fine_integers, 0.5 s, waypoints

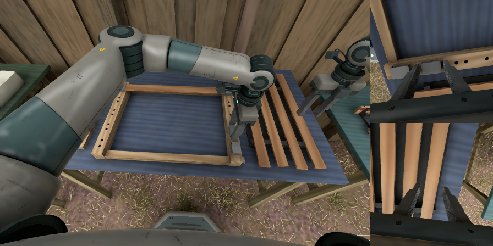R 560 -459 86, 1 0 -100, 0 -100 0, 55. L 484 -166 59, 0 0 -100, 100 0 0, 58. Base. Head 3 54. Camera 129 1 579, 59 3 -81, 5 -100 0
55958,-45923,8553,-31410,-1,-85,5455,48352,-16626,5850,22246,22165,82,5779,0,0,0,520,9400

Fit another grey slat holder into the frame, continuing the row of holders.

55973,-45884,8506,-31349,87,-18,5455,49142,-12579,8850,19711,24471,89,5779,8,44,0,433,9411
